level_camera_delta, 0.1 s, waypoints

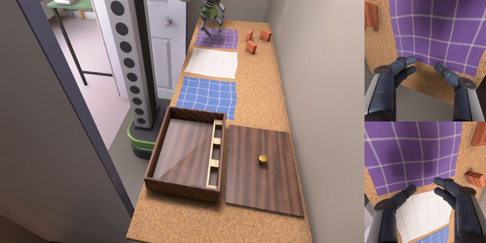R 177 560 1184, 34 94 -7, 92 -34 -18, 35, tips 0 -27 145, 12 26 147, -12 26 147. L 216 560 1370, 34 94 -7, -92 34 18, 36, tips 0 27 145, 12 -26 146, -12 -26 146. Base. Camera 1451, 0 74 67, 100 0 0

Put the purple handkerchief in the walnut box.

R501532506500500498501t500499500i500500500m500500500 L497531498501501499501t500500500i500500500m500500500 B500500501
